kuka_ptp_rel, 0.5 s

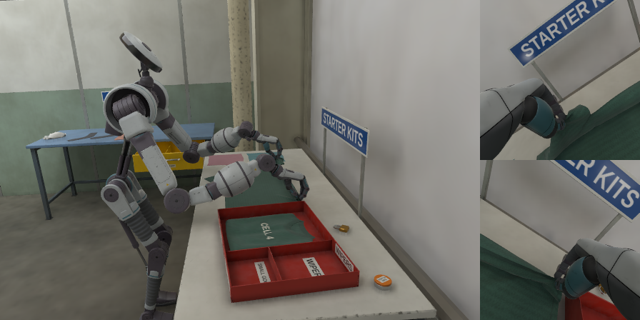R joints 42 20 -11 94 13 -63 14, 833 -269 865, 23 0 -97, 97 -1 23, 0, tips 21 53 151, 30 70 155, 6 67 152. L joints 42 25 -23 108 8 -68 29, 787 178 937, 33 0 -95, -94 3 -33, 0, tips 21 -52 152, 29 -68 155, 5 -66 153. Torso joints 510. Base. Camera 506 -1814 1539, 3 96 -29, 100 -4 -4

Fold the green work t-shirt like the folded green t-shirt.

R: PTP_REL {A1 -0.66, A2 0.08, A3 0.11, A4 0.66, A5 -0.25, A6 0.45, A7 0.18}
L: PTP_REL {A1 -1.71, A2 0.37, A3 0.25, A4 1.59, A5 -0.99, A6 0.72, A7 0.66}
